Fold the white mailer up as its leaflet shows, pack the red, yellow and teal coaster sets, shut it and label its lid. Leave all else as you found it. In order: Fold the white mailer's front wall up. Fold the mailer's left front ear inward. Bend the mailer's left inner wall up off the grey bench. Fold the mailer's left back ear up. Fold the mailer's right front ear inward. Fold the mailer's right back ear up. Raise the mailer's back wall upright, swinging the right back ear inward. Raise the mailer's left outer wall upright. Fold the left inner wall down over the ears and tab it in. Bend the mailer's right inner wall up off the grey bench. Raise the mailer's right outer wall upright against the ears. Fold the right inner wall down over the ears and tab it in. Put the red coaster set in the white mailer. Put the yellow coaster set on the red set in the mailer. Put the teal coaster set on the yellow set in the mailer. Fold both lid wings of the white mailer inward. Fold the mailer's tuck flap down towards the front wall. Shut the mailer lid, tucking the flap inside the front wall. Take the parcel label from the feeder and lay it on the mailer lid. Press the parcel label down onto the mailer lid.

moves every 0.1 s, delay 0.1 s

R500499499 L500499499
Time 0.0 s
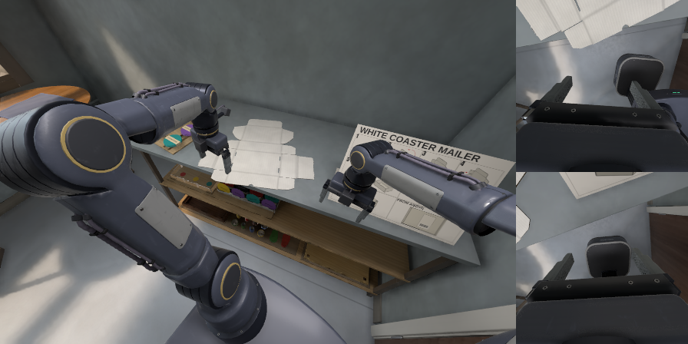C548 R564634329500600500580500440110e586549259 L462615363500600500580500440110e446535289 E537548

E490502
E464508
E432514
E406520
E399521
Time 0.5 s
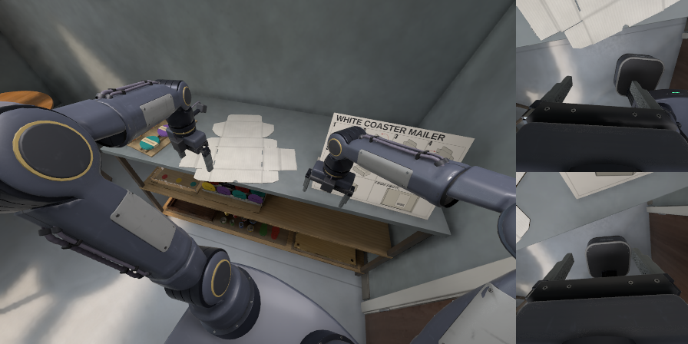C551 R541633341500600500591500458110e578549277 L435614352500600500591500458110e435534277 E525551

E412519
E443512
hold
hold
hold
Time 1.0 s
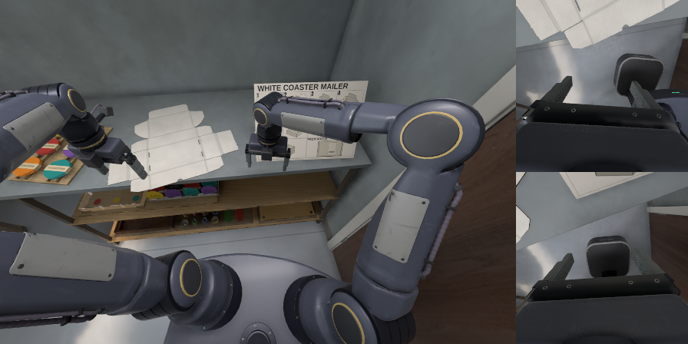C554 R506632350500600500599500488110e560547300 L401613328500600500599500488110e424533257 E507554

hold
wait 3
B501506502
B502515505
B504525508
B505534511
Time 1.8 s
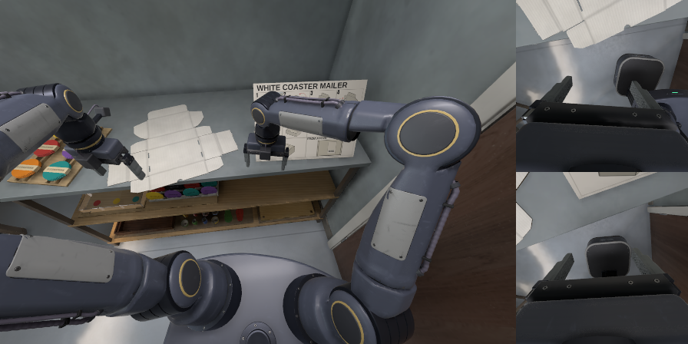C554 R505631350500600500599500488110e559547301 L400613328500600500599500488110e423533256 E507554

B507543515
B508551518
L499500499 B509557520
B509563521
B509567522
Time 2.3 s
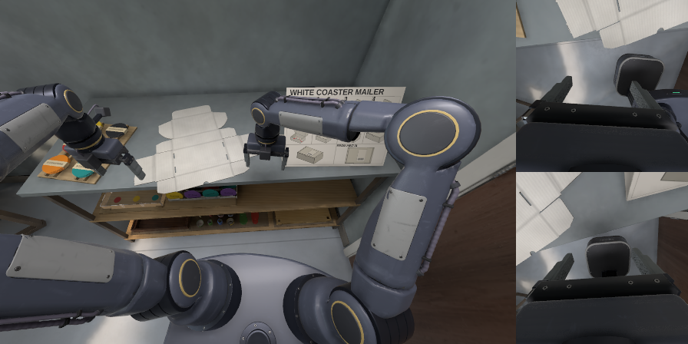C554 R505632350500600500599500488110e560547300 L401613328500600500599500488110e424533256 E507554

B509569523
B510571525
B510570524
B510569523
B509565522
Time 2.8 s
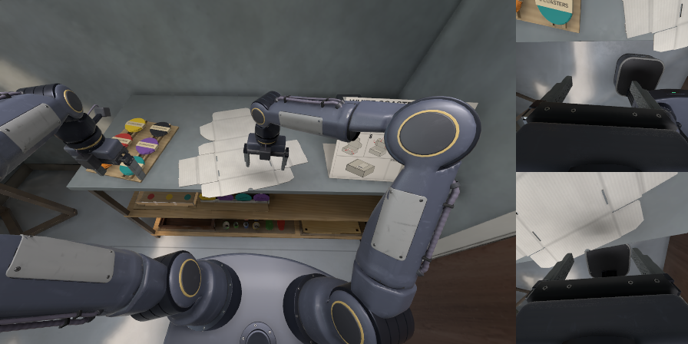C554 R505632350500600500599500488110e557547301 L401613328500600500599500488110e421533256 E507554

B509561521
B508554519
B507546516
B506539513
B505529510
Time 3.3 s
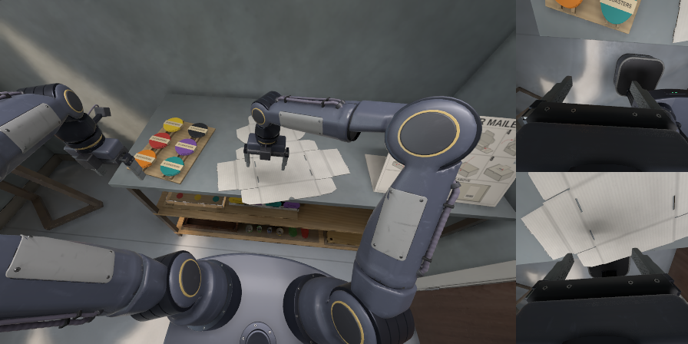C554 R506632350500600500599500488110e561547300 L401613328500600500599500488110e425533256 E507554

B503520507
B501510504
hold
hold
hold
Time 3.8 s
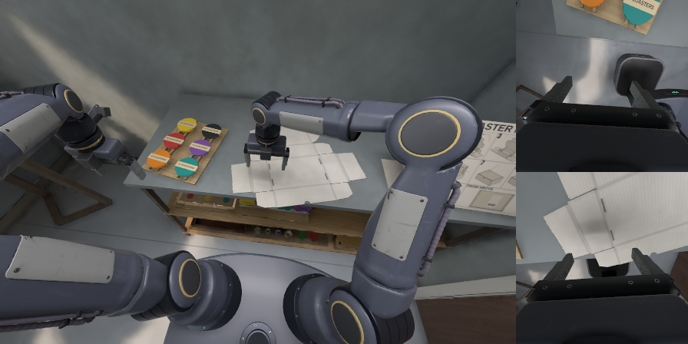C554 R506631350500600500599500488110e561547300 L401613328500600500599500488110e424533256 E507554

hold
hold
hold
hold
R512500505500494500460 L512502506500504500460
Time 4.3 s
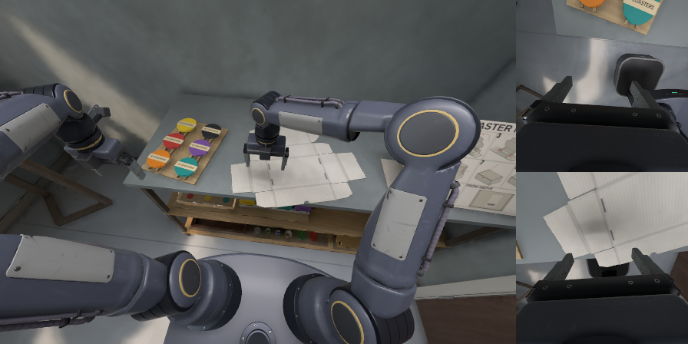C554 R505632350500600500599500488110e560547300 L401613328500600500599500488110e424533256 E507554

R526501512501486500460 L524506514500510500460
R543503521501478499460 L540511524500516500460
R553504527501472499500 L549514530500520500500
R557504530501469499500 L554516533500522500460
R557504529502468498460 L554516533501522500460
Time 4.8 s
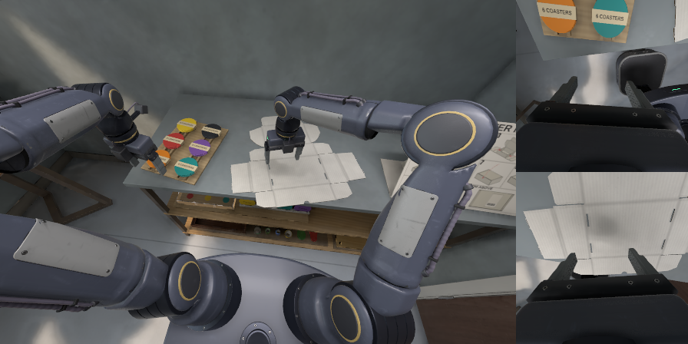C554 R526633361501600501596499528084e572551301 L421619341500600499592500460076e423534268 E507554

R557504528502468498460 L553515533501522500460
R558503529502468499460 L554516533501522500460
R558504530501468499460 L554516534500522499460
R558504529502468498467e525522508 L554516534500522499500
R556504529502469498500 L553515533501522500500
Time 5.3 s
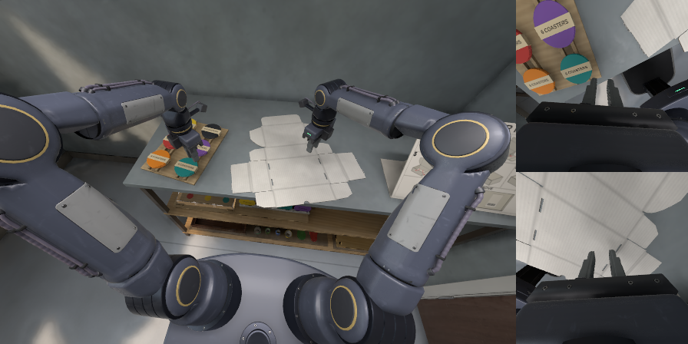C554 R553635376501600504569496572019e582557303 L446627357500600499572499430011e426537286 E507554

R557503529502469498500 L553515533501522500500
R553505528502468498500 L552516533501523499500
R550508527502467499500 L551520534500524499500
R543516527501468499500 L546526534501524500500
R533523526501471498500 L536532532501523500500
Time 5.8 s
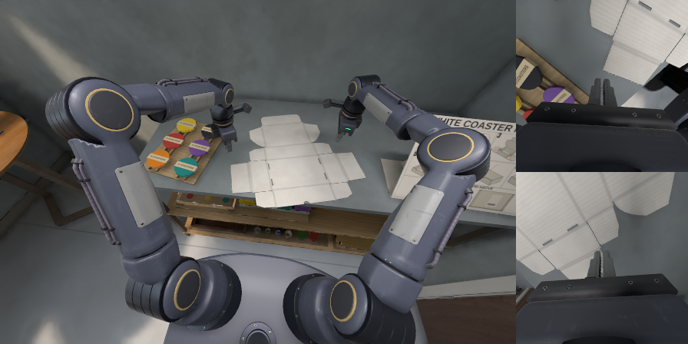C554 R583640392499600507514493599005e592574310 L475639377500600499533500406005e439550314 E507554

R517528521502476498500 L520534524501518499500
R504526513502482499500 L505530515501513499500
R498516506501490499500 L498517507501507500500
R499505502 L497505502
hold
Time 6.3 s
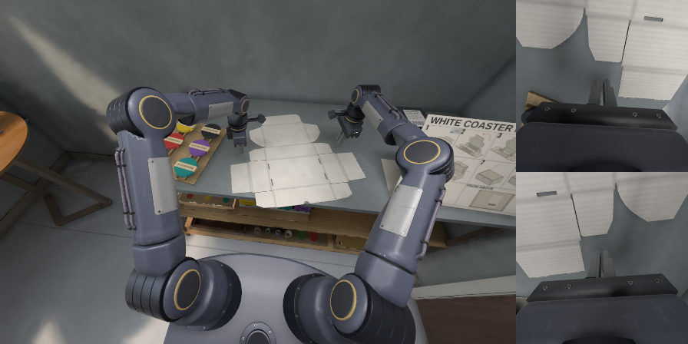C555 R588651399499600509487491599005e591583315 L481651384500600500513500401005e443558323 E507554

hold
hold
hold
R498498498
R498498498500499500500 L499499498
hold
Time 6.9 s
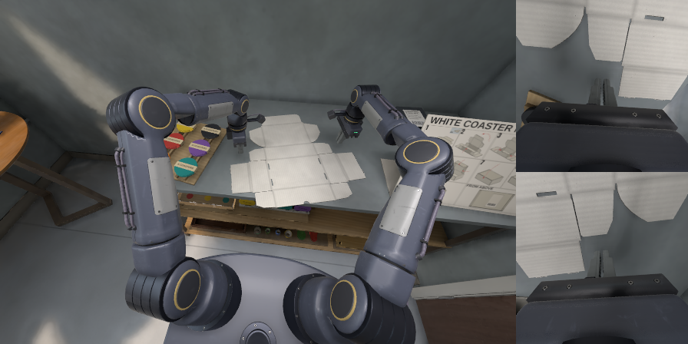C555 R587650399499600509487491599005e591583315 L480651384500600500513500401005e443558323 E507554

L499499499
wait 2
R500500499 L500500499
R499502498 L500502499
R499504498 L499505499
R499505499 L499505499
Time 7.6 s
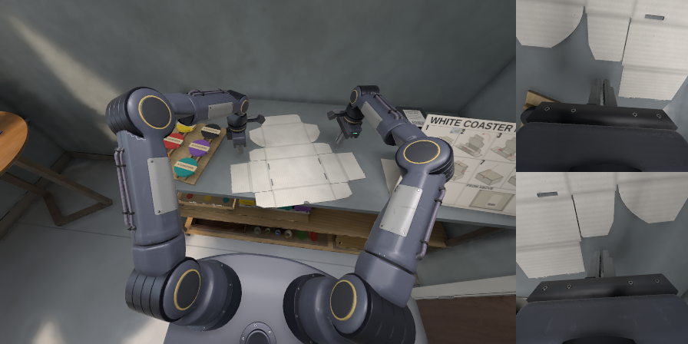C555 R587651398499600508486491599005e592583315 L480651384500600500513500401005e443558323 E507554

R499505499 L499505499
R499505499 L500505499
R499504498 L499505499
R499505498 L499504499
R499505498 L499505498
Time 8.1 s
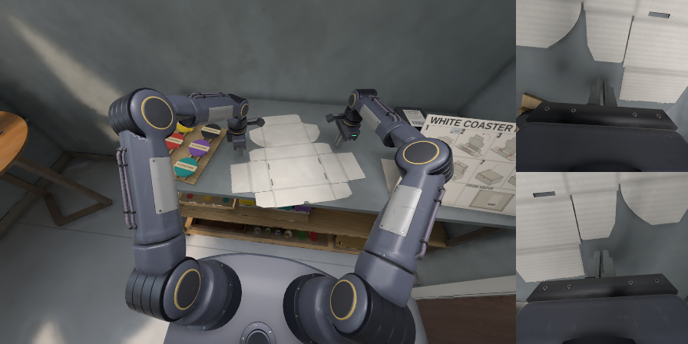C555 R587654398499600509487491599005e592584315 L480655384500600500513500401005e443560324 E507554

R499505499 L500505498
R499504499 L500505499
R499504499 L499505499
R499505498 L499505499
R498505498 L499505499
